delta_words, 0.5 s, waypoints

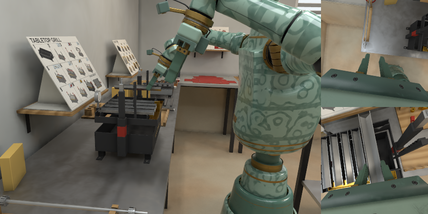R -44 233 1194, -50 86 5, 10 -1 100, 36. L 29 96 622, -39 92 1, 20 7 98, 28. Base. Camera 484, 1 27 96, 100 -3 0

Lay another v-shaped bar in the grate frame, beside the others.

R left 4 down 18 near 5 tipaway 0 close 35 L right 0 B500500500
